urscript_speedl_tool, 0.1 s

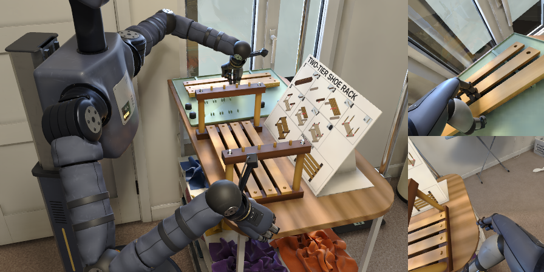R 114 721 757, -10 65 75, 86 43 -26, 96, tips 15 -12 123, 21 106 124, 4 106 125, -13 107 122, -28 104 102. L 125 768 1574, 0 100 0, 25 0 -97, 40, tips 15 -19 125, 24 -74 126, 6 -74 125, -10 -40 66, -22 -39 59. Base. Camera 806, 0 55 84, 100 1 0

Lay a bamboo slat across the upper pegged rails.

speedl(in_tool([0.000, 0.000, 0.000, 0.00, 0.00, 0.00]), a=5) # right
rq_move(0) # right
set_thumb([0.000, 0.000, 0.000]) # right
set_index([0.000, 0.000, 0.000]) # right
set_middle([0.000, 0.000, 0.000]) # right
set_ring([0.000, 0.000, 0.000]) # right
set_little([0.000, 0.000, 0.000]) # right
speedl(in_tool([0.000, 0.000, 0.000, 0.00, 0.00, 0.00]), a=5) # left
rq_move(166) # left
set_thumb([0.001, -0.048, 0.000]) # left
set_index([0.000, 0.049, 0.000]) # left
set_middle([0.000, 0.042, 0.000]) # left
set_ring([0.000, 0.000, 0.000]) # left
set_little([0.000, 0.000, 0.000]) # left
set_base([0.000, 0.000, 0.00])
